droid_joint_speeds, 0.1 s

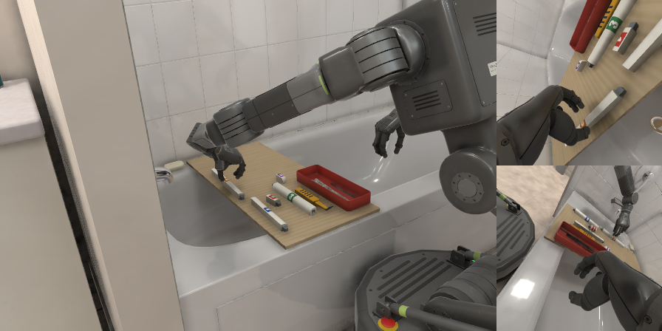R joints 17 43 -9 123 68 -76 -47, 398 -208 114, 0 0 -100, 27 96 0, 34, tips 15 22 124, 24 71 125, 6 71 125, -10 40 66, -21 39 59. L joints 84 31 -78 42 123 -53 -120, 709 226 64, 41 -6 -91, 15 99 0, 37, tips 15 -21 124, 24 -73 125, 6 -73 125, -10 -40 66, -21 -39 60. Torso joints 52. Base. Camera -392 860 660, 77 -50 -41, -57 -82 -8

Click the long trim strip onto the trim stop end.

[0.00, 0.00, 0.00, 0.00, 0.00, 0.00, 0.00, 0.64, 0.000, 0.000, 0.000, 0.000, 0.000, 0.000, 0.000, 0.000, 0.000, 0.000, 0.000, 0.000, 0.000, 0.000, 0.000, -0.12, -0.31, 0.15, -0.59, 0.05, -0.10, -0.37, 0.62, 0.000, -0.012, 0.000, 0.000, 0.013, 0.000, 0.000, 0.015, 0.000, 0.000, 0.000, 0.000, 0.000, 0.000, 0.000, 0.000, 0.000, 0.000, 0.00]
